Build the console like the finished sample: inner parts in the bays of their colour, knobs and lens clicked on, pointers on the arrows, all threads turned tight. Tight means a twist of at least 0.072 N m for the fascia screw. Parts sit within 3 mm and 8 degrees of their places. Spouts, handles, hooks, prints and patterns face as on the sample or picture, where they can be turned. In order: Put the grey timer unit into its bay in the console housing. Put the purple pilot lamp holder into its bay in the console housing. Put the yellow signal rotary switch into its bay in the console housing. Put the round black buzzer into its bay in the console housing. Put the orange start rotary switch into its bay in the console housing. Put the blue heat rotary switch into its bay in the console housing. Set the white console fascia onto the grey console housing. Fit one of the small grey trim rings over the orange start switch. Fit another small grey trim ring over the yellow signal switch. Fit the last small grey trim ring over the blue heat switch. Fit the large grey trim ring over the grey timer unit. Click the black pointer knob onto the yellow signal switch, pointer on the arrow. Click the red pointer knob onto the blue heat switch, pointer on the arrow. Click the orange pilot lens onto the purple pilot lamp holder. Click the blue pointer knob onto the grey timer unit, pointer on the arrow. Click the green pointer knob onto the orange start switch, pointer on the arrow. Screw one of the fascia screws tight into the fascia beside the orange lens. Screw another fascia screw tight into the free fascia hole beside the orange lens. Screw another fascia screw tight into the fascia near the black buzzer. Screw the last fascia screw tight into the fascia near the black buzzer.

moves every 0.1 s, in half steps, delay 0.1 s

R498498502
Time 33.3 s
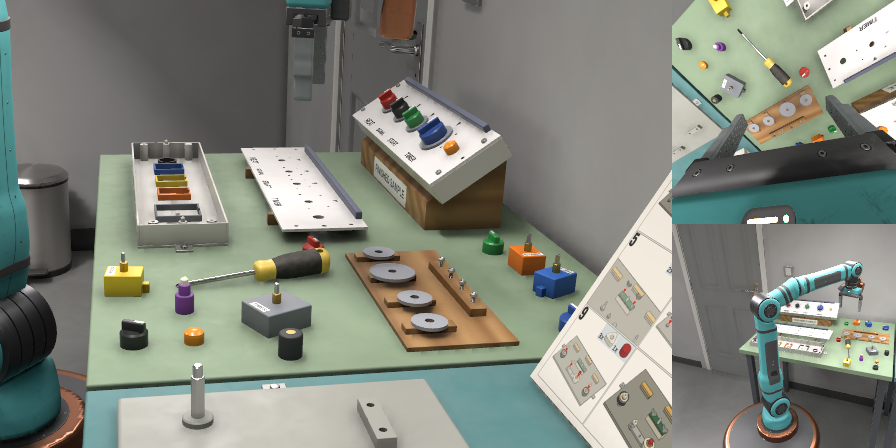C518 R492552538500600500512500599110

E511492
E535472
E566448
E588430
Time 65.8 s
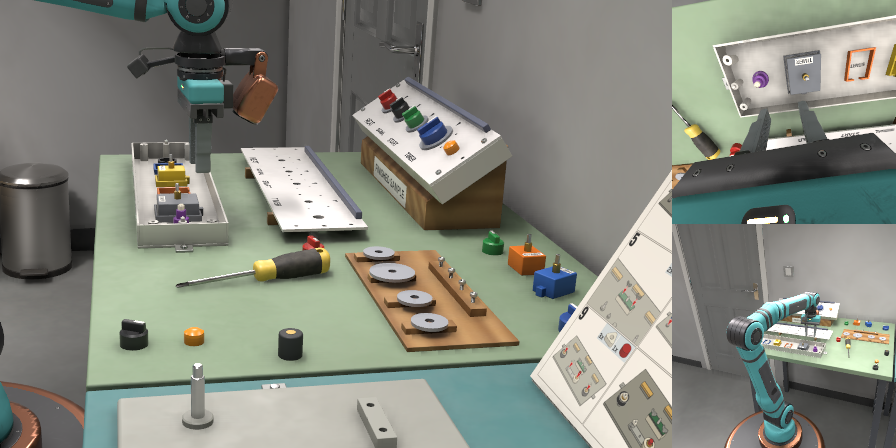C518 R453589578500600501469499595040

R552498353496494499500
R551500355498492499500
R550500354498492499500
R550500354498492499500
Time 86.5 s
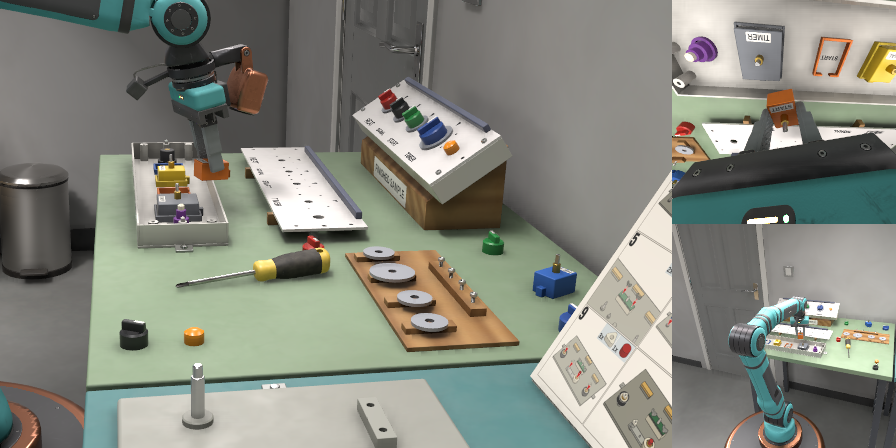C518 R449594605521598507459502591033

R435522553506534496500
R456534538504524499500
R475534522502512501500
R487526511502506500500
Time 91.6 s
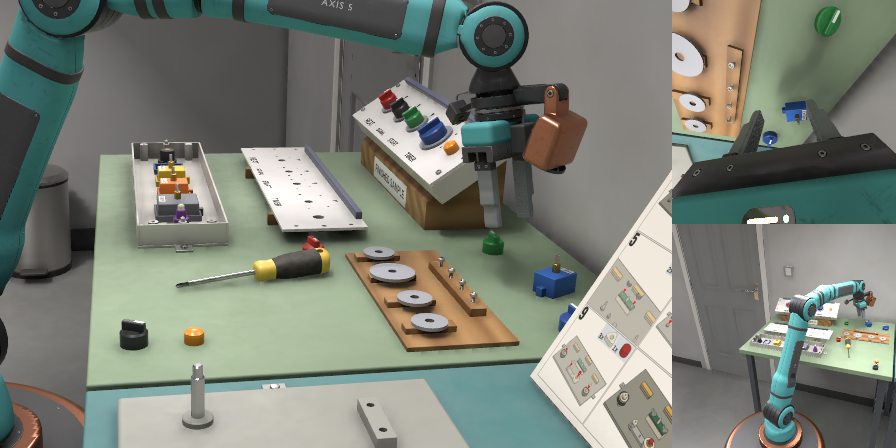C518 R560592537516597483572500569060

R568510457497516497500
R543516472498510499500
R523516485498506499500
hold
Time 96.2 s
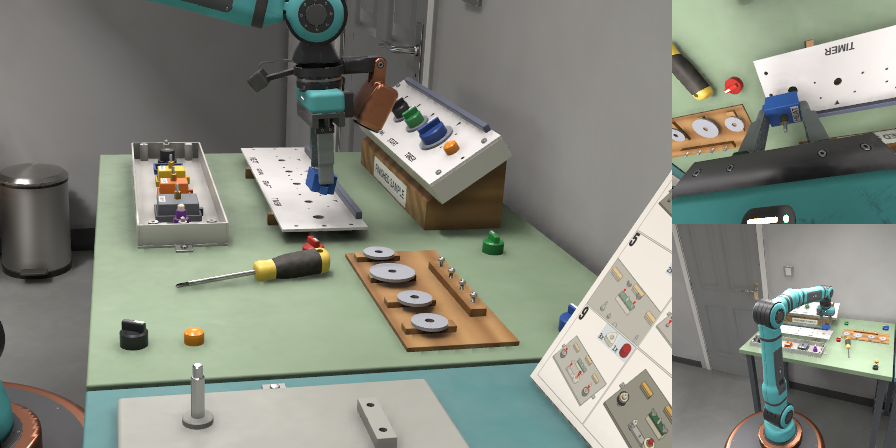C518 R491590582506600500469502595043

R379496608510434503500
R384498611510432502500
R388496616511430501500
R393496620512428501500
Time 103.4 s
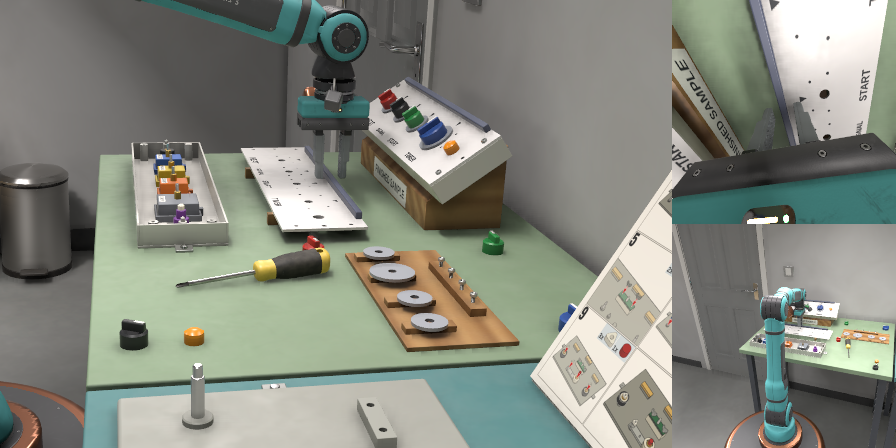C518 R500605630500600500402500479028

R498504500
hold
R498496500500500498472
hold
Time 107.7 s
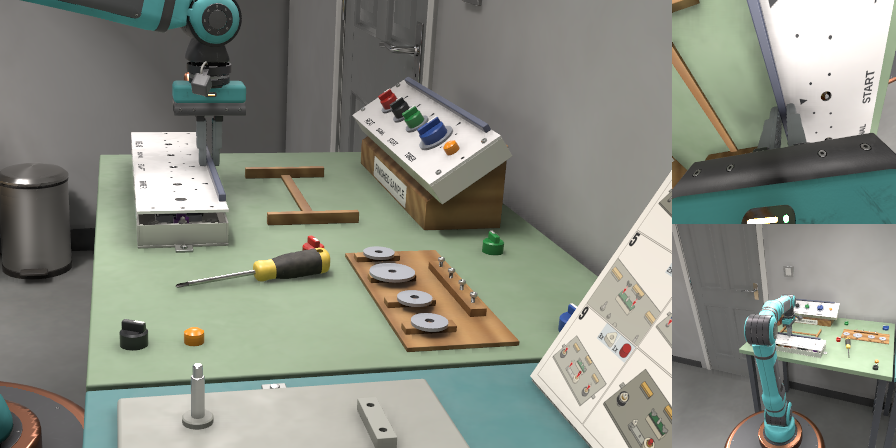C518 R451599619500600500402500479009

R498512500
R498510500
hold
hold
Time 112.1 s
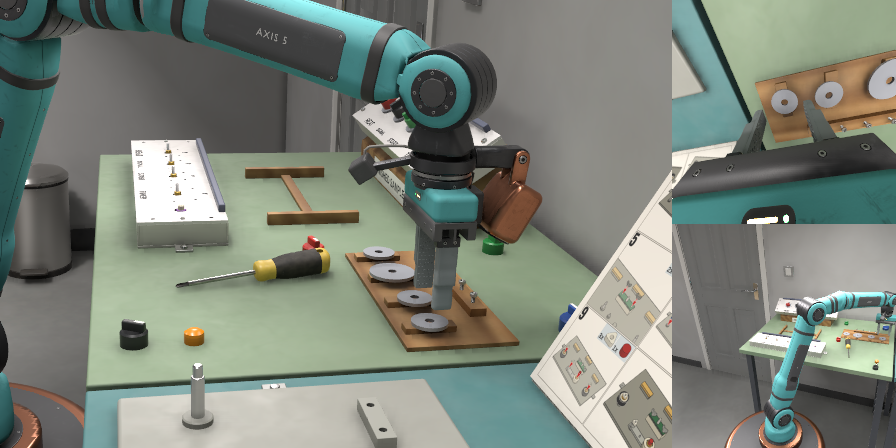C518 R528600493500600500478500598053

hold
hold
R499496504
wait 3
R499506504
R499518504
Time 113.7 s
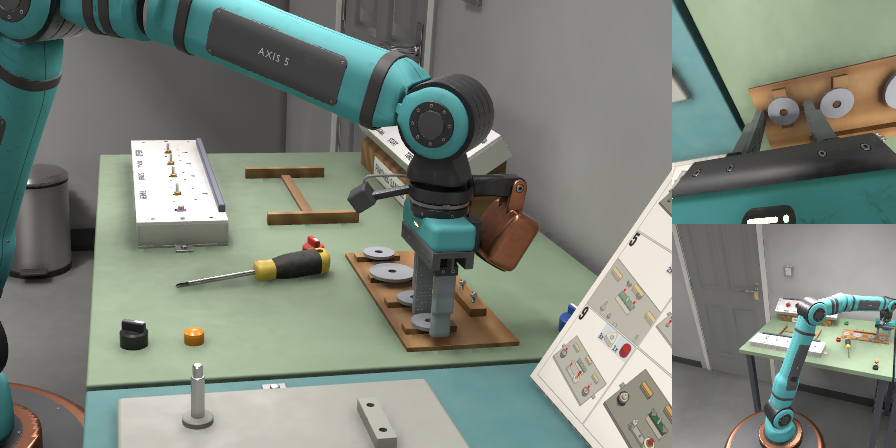C518 R528608493500600500478500598053

R498496502500502500460
R498496502500500500460
hold
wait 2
R497484503
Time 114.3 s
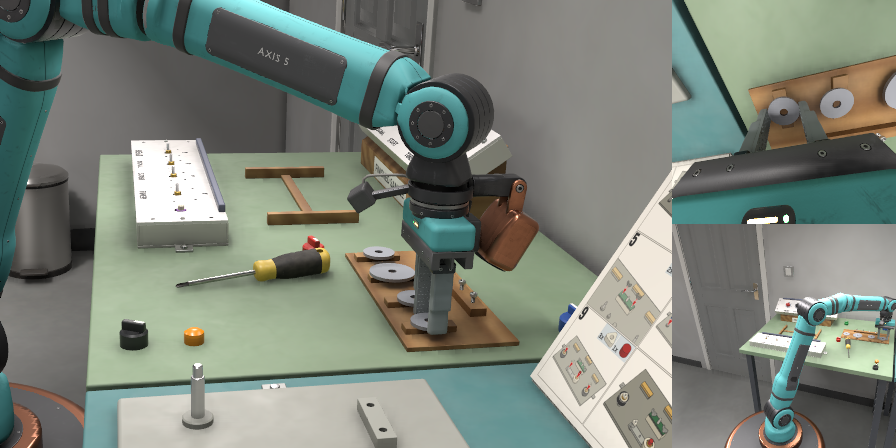C518 R528608493500600500478500598041

R494472509
R479462528
R460462553500502500500
R436468586
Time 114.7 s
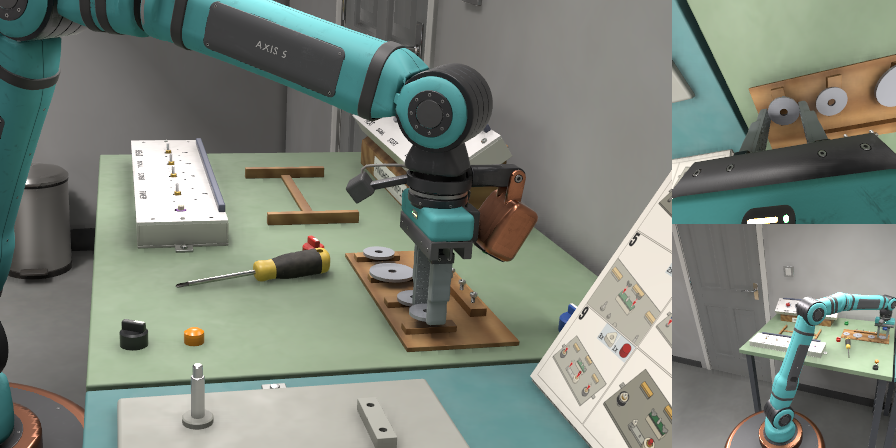C518 R526604496500600500478500598041

R417474609
R406480623
R403482627500502500500
R403484629
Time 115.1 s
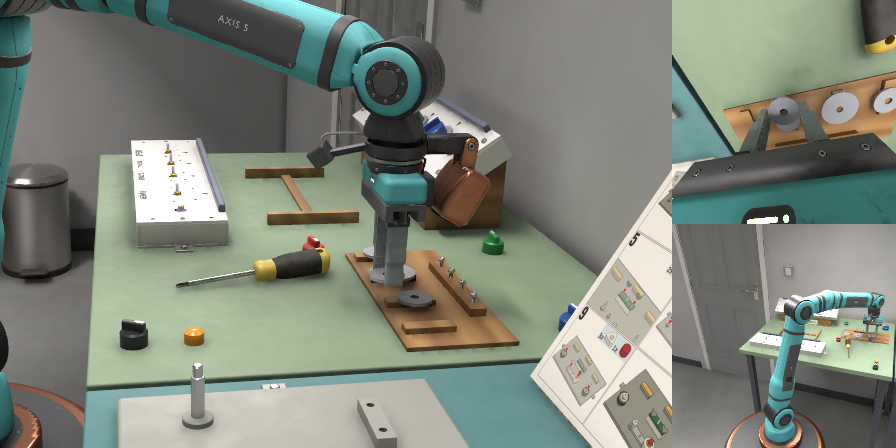C518 R514600511500600500479500598041

R403484629
R402484629502502500500
R402484629
R402484629
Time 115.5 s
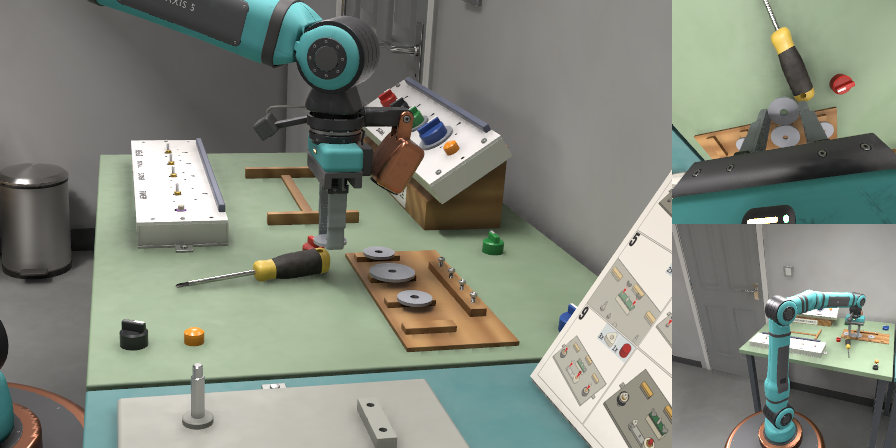C518 R496597536500600499480501598041

R403482630
R403482630502502500500
R404482628
R402484628502502500500
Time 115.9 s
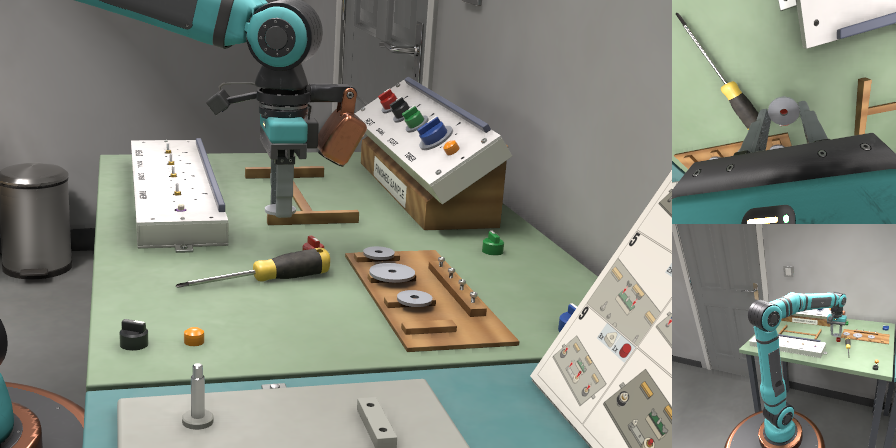C518 R479595559500600499481501598041

R403484628
R403484628502502500500
R403482628
R404482627502502500500
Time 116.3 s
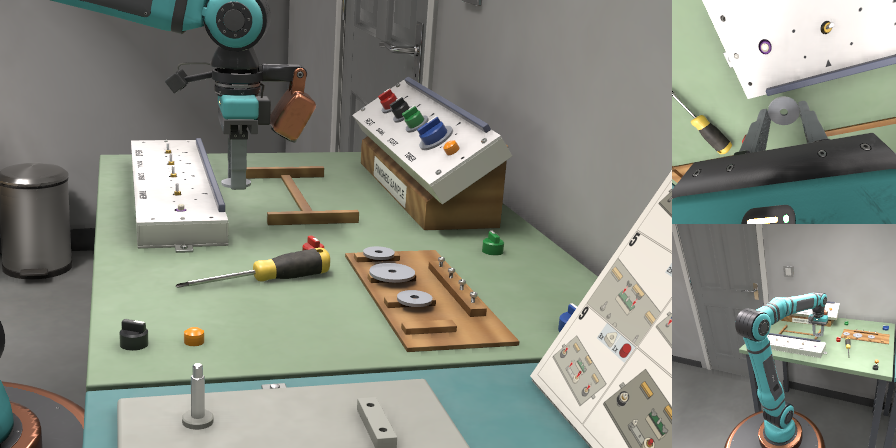C518 R462593581501600499482501598041

R404484625
R412486616502502500500
R421488606
R434496586
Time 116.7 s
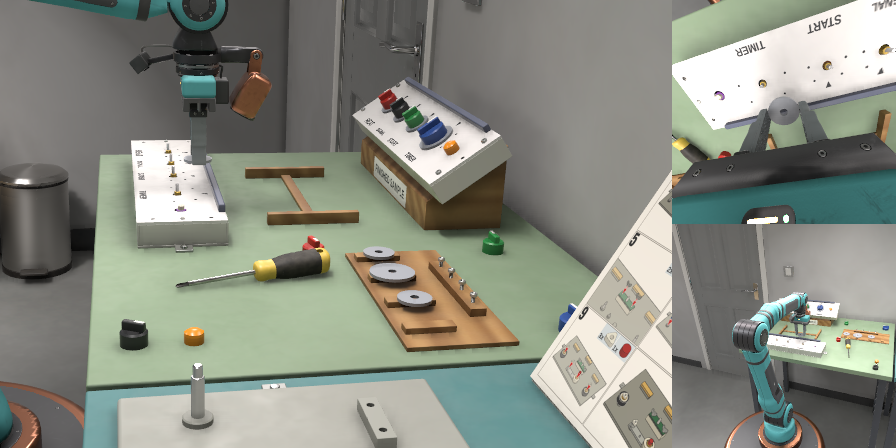C518 R446590602501600499483501599041

R448504568502502502500
R466512545
R481512527
R492510511
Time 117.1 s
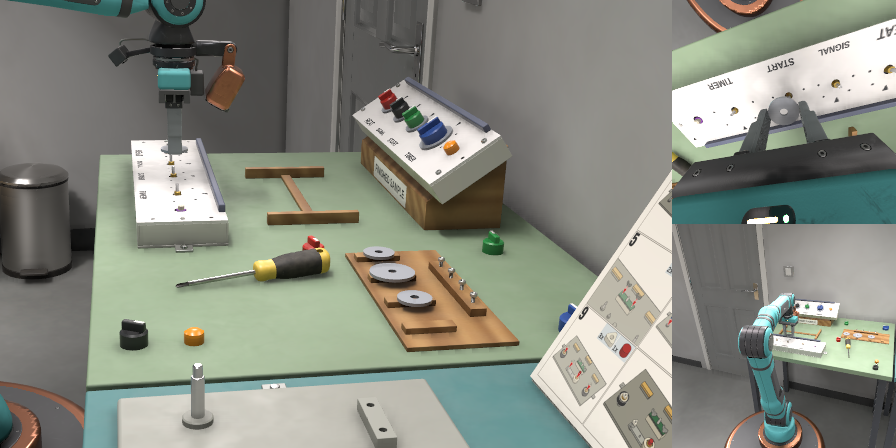C518 R438591613500600499484501599041

R497504504
hold
hold
hold
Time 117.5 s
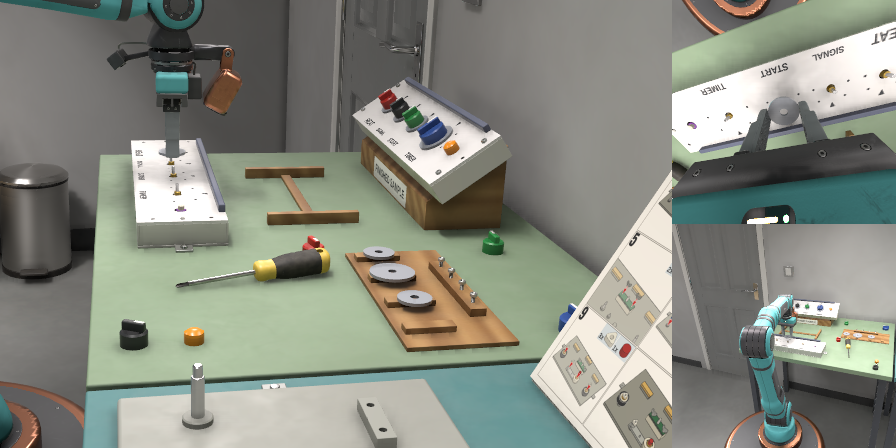C518 R437593614500600500484500599041

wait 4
R498510500
R500522498500500498500
R500530498
R502530498
R500528500
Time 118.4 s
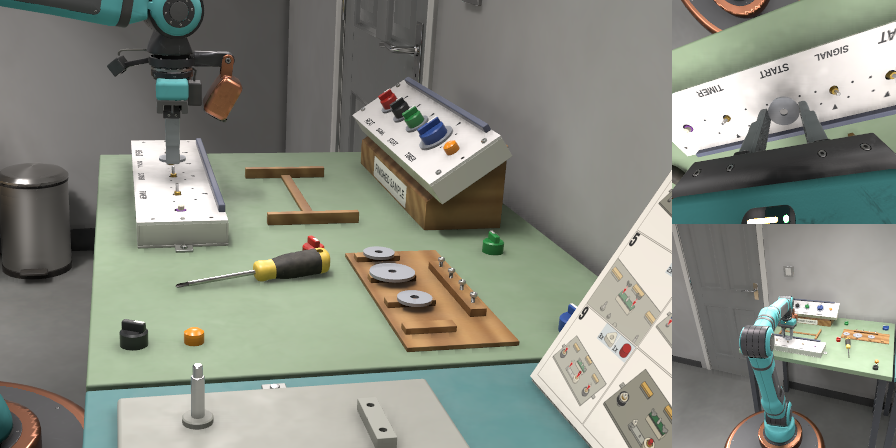C518 R437596614500600500484500599041

R500526500
R498520502
R498514500
R498508500
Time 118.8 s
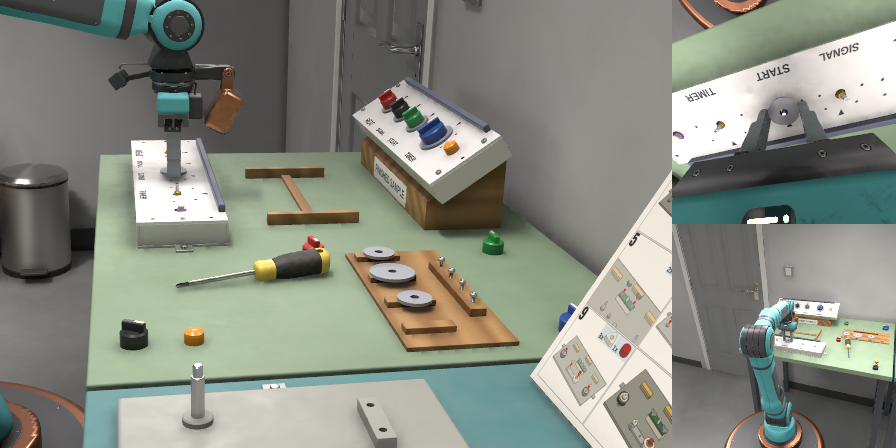C518 R437601614500600500484500599041

hold
hold
hold
R498498502500500498510
hold
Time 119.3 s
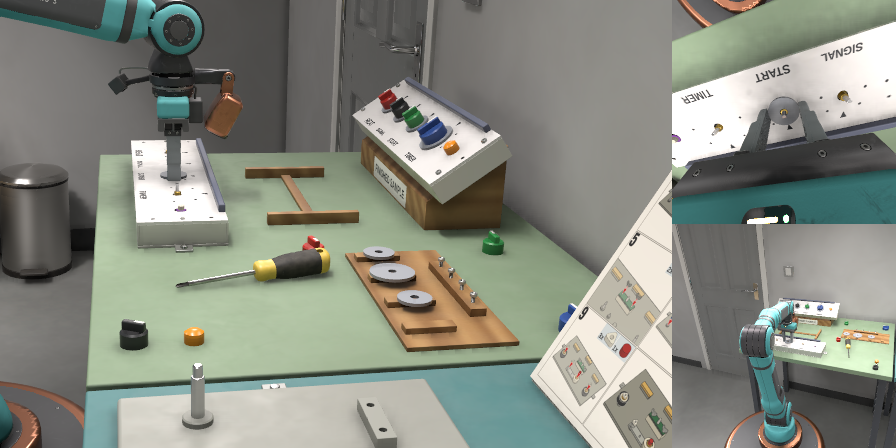C518 R437602614501600500484500599041

hold
hold
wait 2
R498486500
R500472498
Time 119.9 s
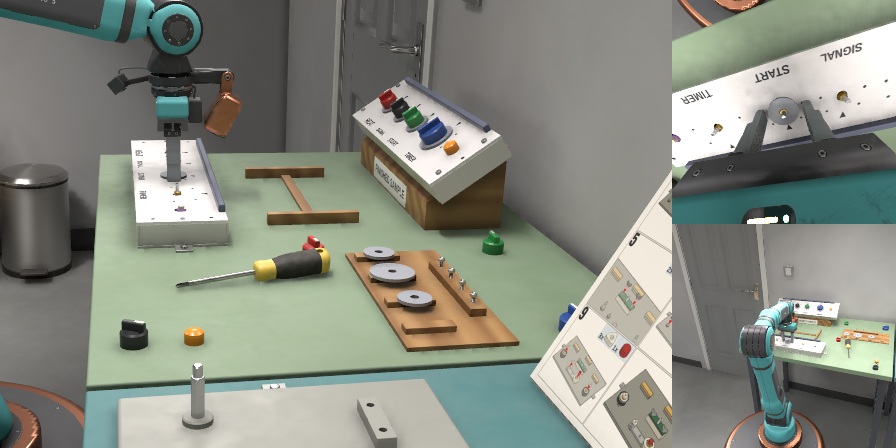C518 R437602614501600500484500599051

R508454487
R523444471
R548450441
R570466416498498502500
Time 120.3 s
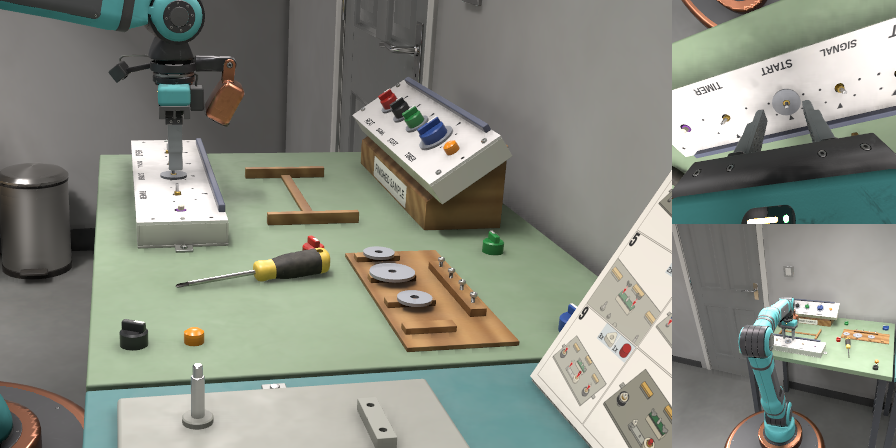C518 R440594611501600500484500599051

R586486396
R595494388498498500503
R597498383500498500500
R598498381
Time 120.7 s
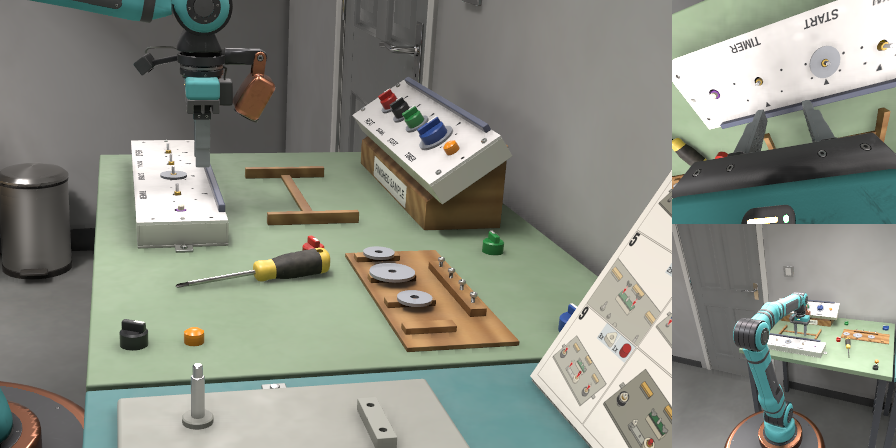C518 R453591596500600500483500599052

R598500381498498500500
R598500381
R598500382
R597500381498498500500
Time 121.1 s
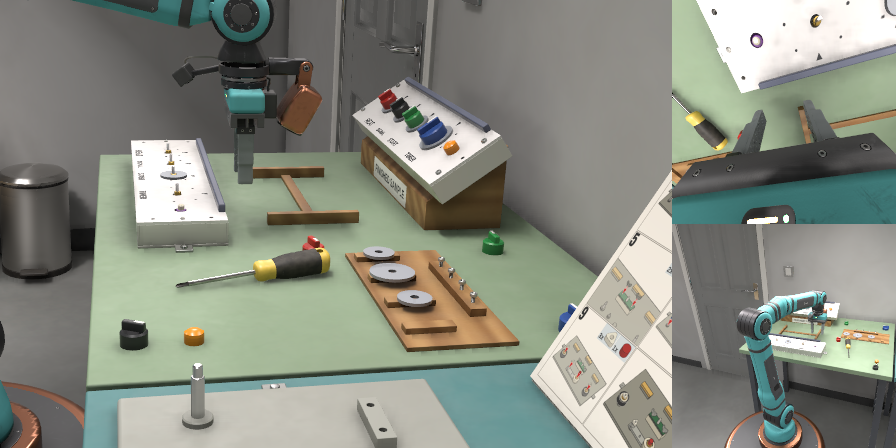C518 R472591573500600501482499598054

R597500381
R597500382498498500500
R598500382498498500500
R598500382
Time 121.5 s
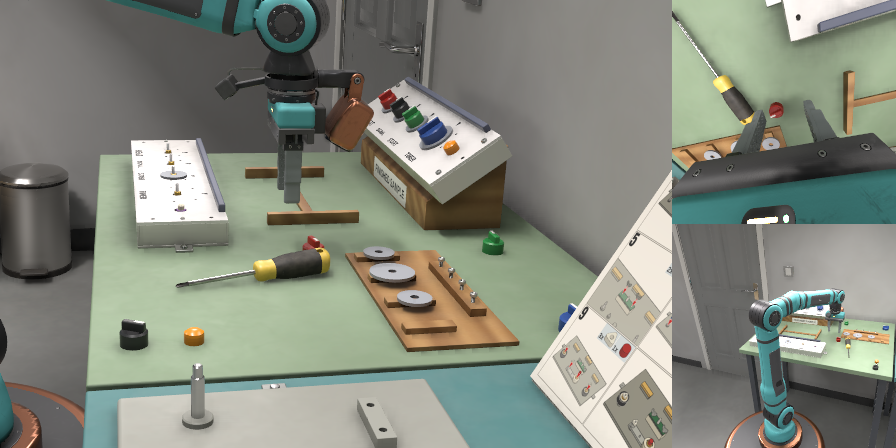C518 R489591553500600501481499598054

R598500383498498500500
R599500383
R599500383498498500500
R594500386
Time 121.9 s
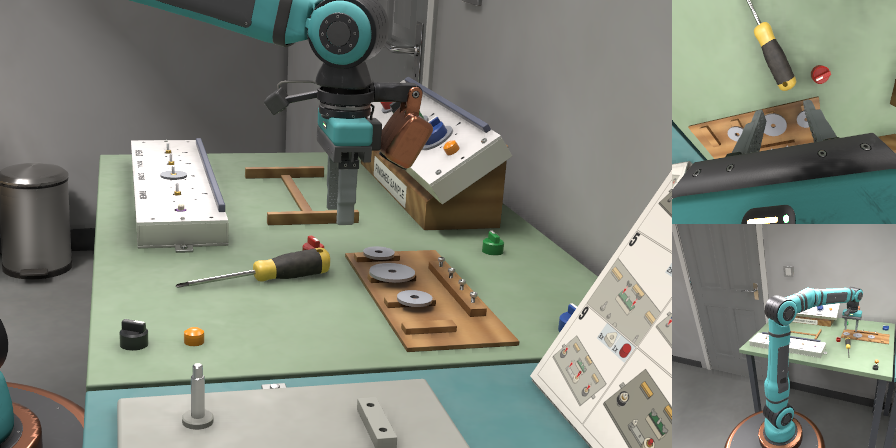C518 R505591535500600500480500598054

R586506397498498500500
R574514411
R554528436
R535538458
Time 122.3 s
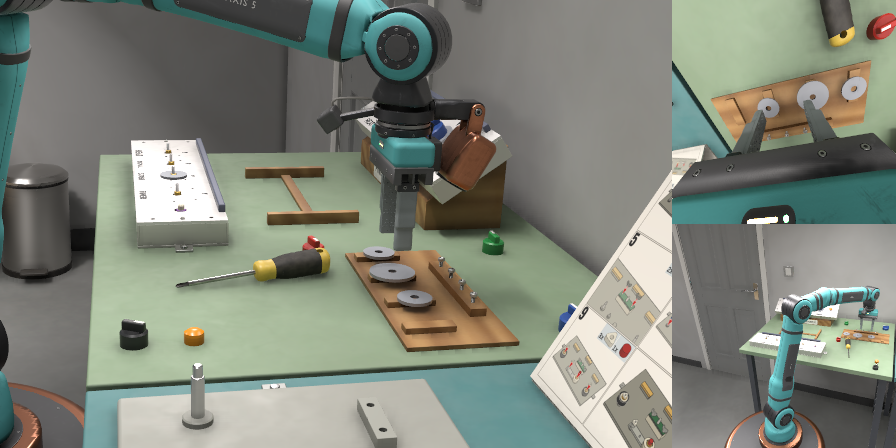C518 R522593514500600500479500598054

R517536479
R506526493
R500514498
R500506502
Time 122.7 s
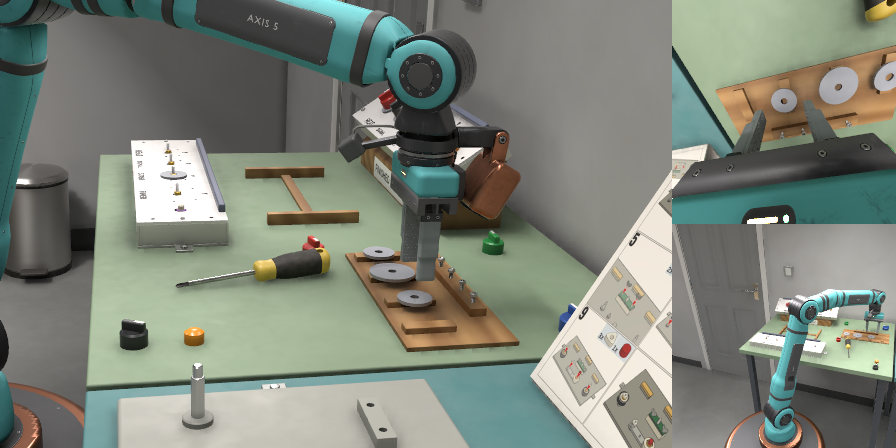C518 R525599510500600500479500598054

hold
hold
hold
hold
R498508502
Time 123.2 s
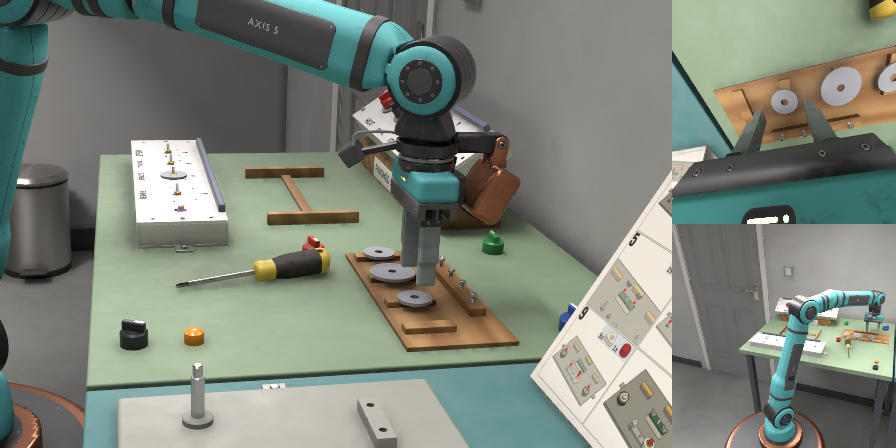C518 R525600510500600500479500598054

R498518502
R498530502
R498534502
R498530502
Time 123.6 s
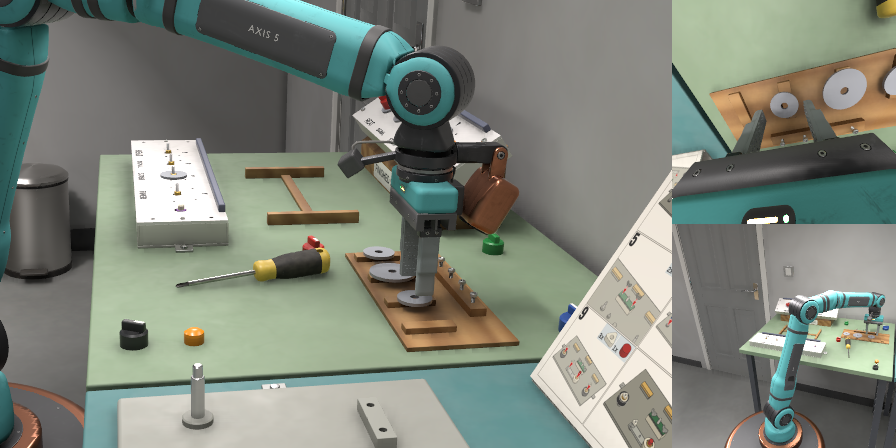C518 R525604510500600500479500598054

R498522502
R498510502
hold
hold
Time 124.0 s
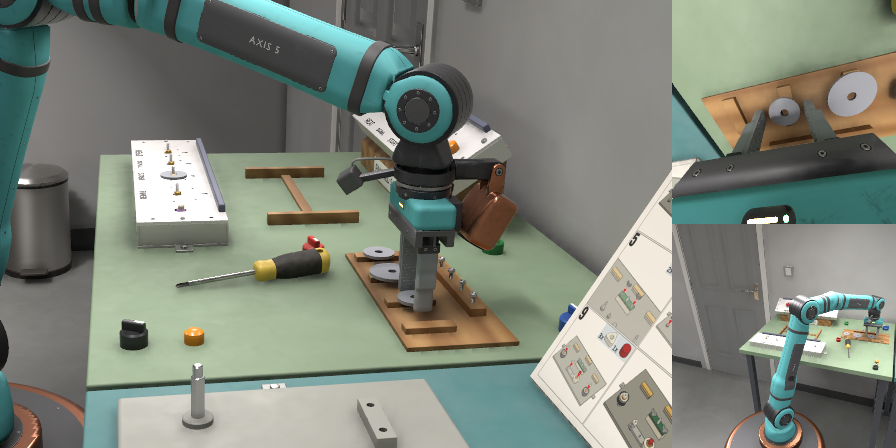C518 R525608510500600500479500598054

R500498502500498500460
R500498502500498500460
R500498502500500500460
R498498502500500498490
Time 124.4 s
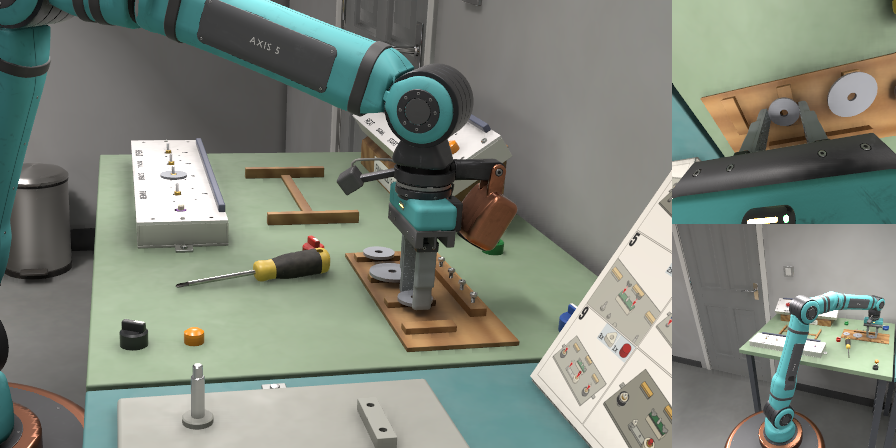C518 R525608510500600500478500598041

R498498502500500500490
R498498502500500500490
hold
hold
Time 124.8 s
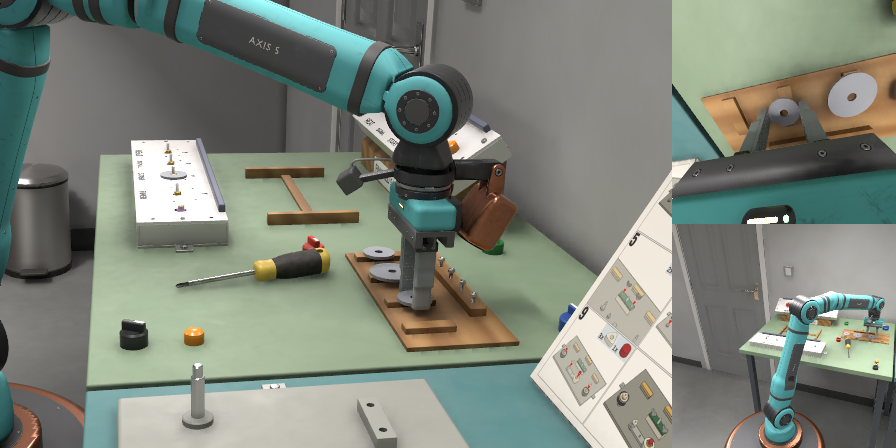C518 R525608510500600500479500598041

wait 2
R497486503
R494472509
R479462528
R459460555500498500500
R434468588500496500500
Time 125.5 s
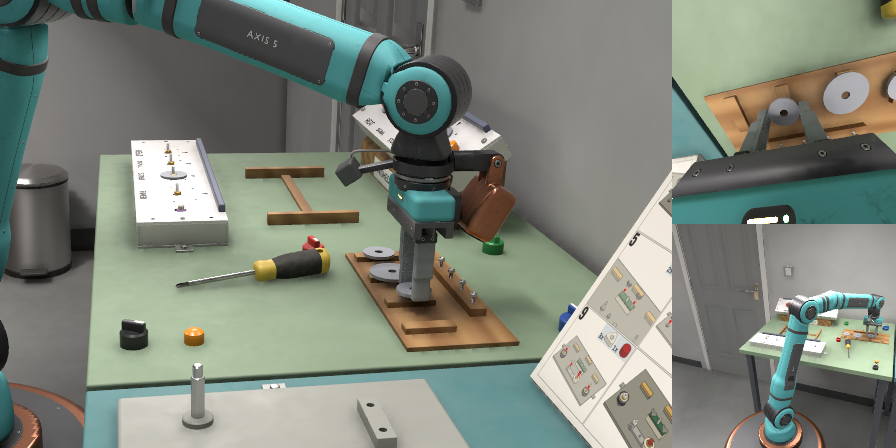C518 R524604512500600500479500598041

R416474613
R405480626500496500500
R404482629502496500500
R403484631502494500500
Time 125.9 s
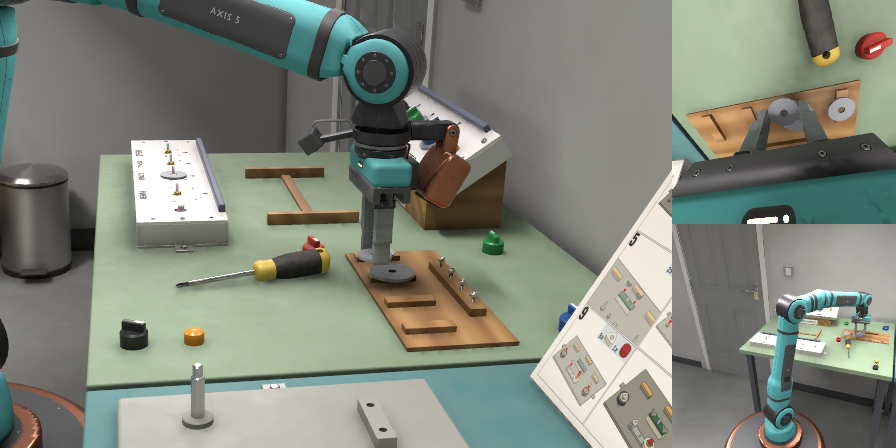C518 R509600531500600499476501597041

R402484630
R400484631500496500500
R401484631502496501500
R400484631502496501500
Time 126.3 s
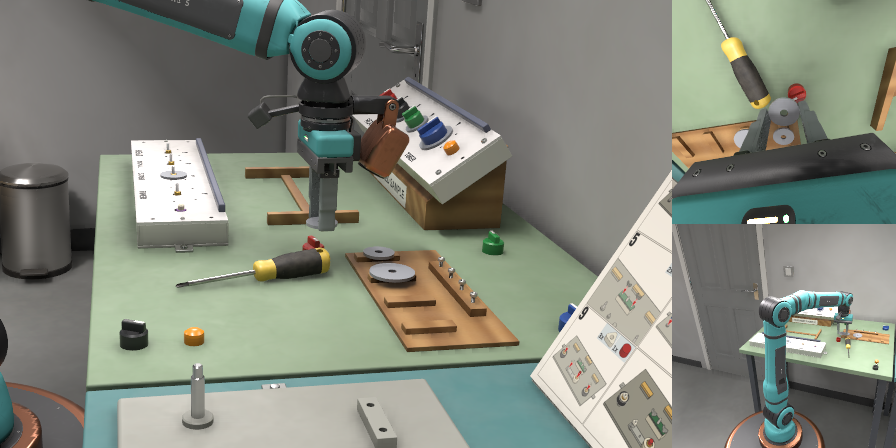C518 R492597554500600499474501596041

R402484628502496501500
R403484630502496501500
R402484630502494501500
R403484630
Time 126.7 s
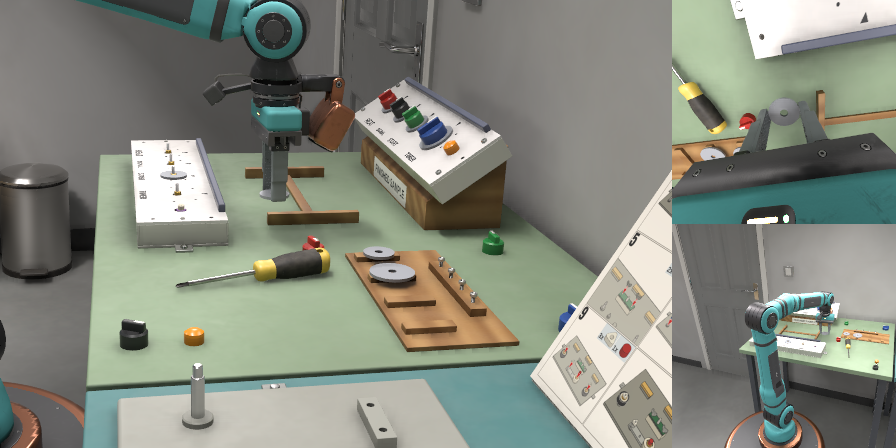C518 R475595577500600499471501596041

R402484629502496501500
R402484630502496501500
R401484630502496501500
R402484630502496501500
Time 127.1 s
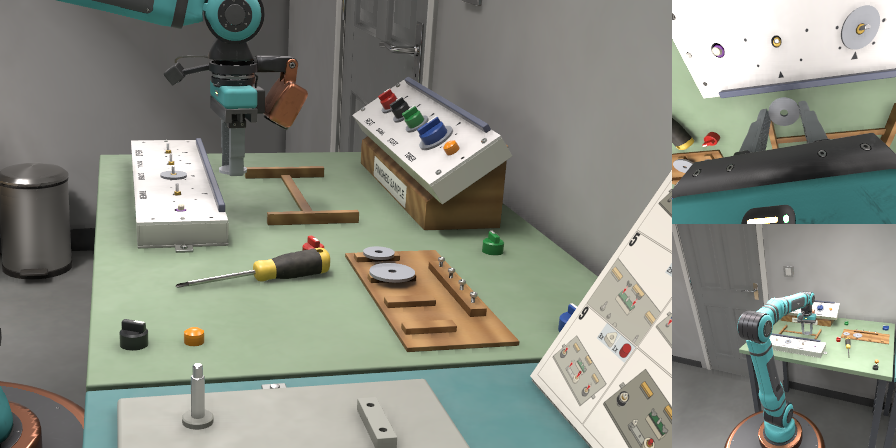C518 R458593599501600499468501595041

R404484628502496501500
R410486619502496501500
R420490608502496501500
R434496589
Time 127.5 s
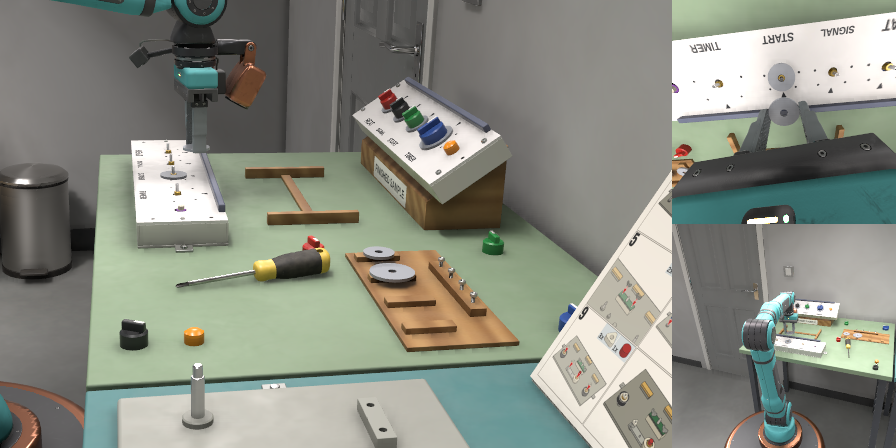C518 R444591619501600499466501594041

R447504570501498503500
R466510547501498503500
R479514526
R491510512
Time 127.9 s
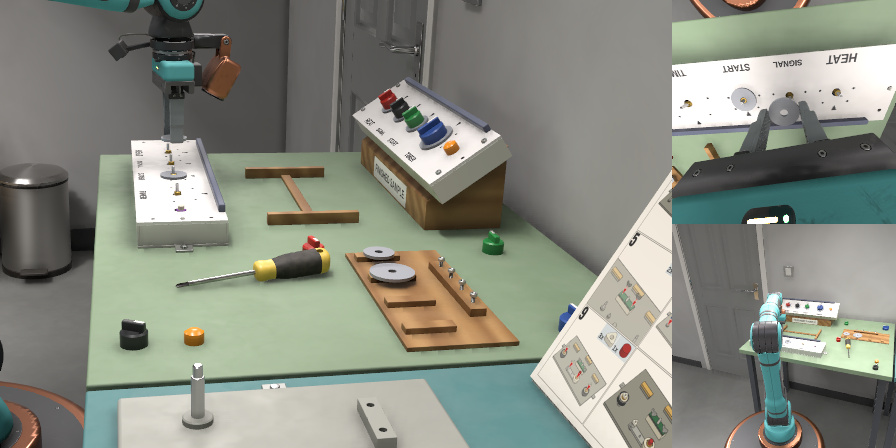C518 R434591632500600499465501594041

hold
hold
hold
R498510499
R498520499
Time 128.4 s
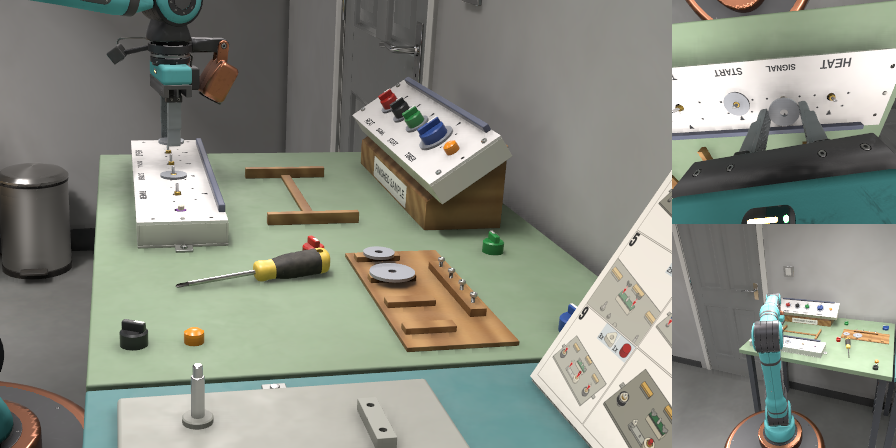C518 R433593633500600500464500593041

R498530499
R498530499
R498528499
R498524499
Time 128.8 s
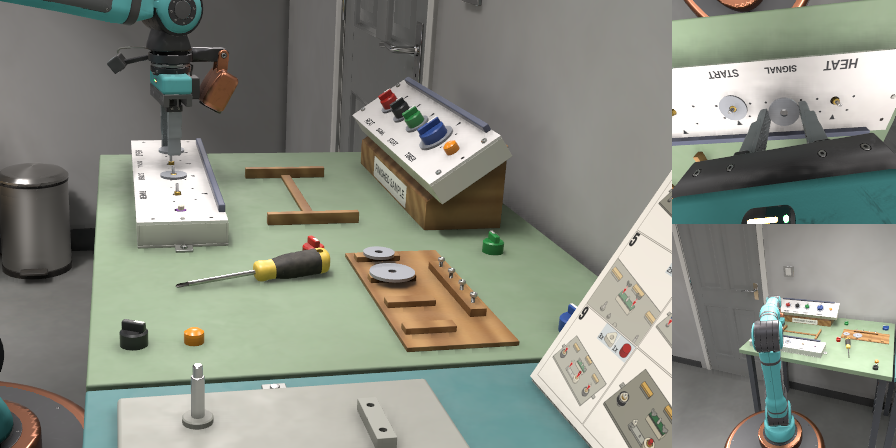C518 R433597633500600499464500593041

R497520501
R497514501
R497508501
hold
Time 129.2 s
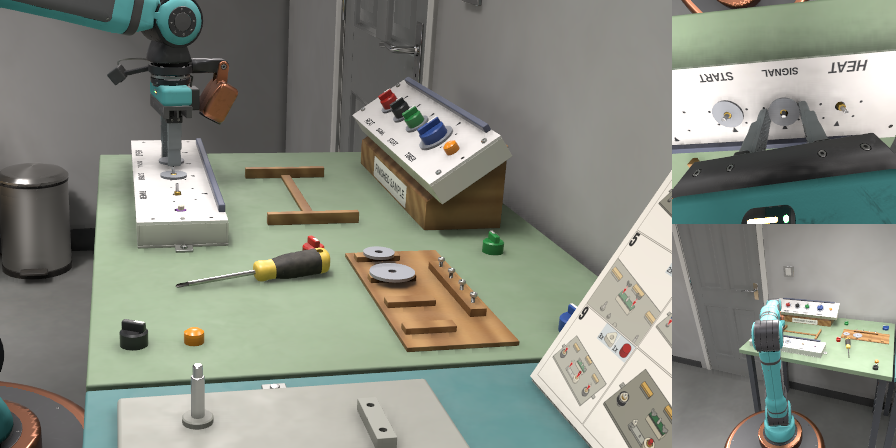C518 R433602633500600499464500593041

R498500499
hold
hold
R498500499500500500510
hold
